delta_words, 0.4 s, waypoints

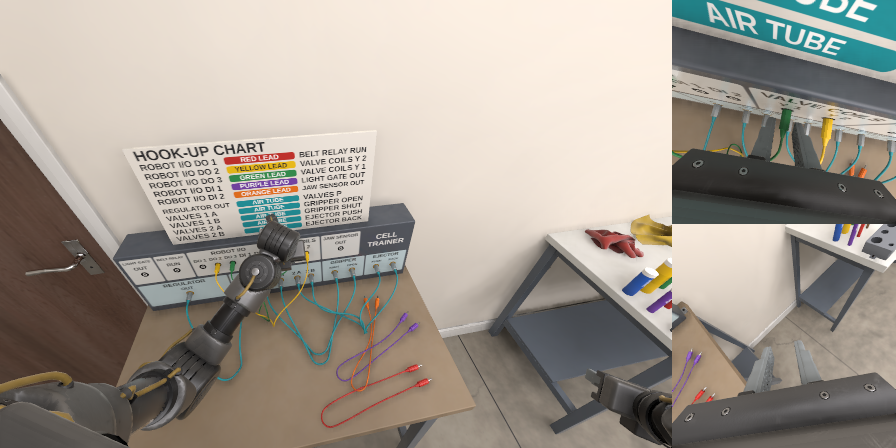R 506 553 199, 29 73 62, 91 0 -42, 30. L -145 593 539, -9 86 51, 98 0 18, 24. Base. Head 16 40. Camera 1627, 0 64 77, 100 0 0

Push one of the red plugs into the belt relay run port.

R right 0 L right 3 up 17 near 7 tipaway 0 open 5 B500500500 E499500
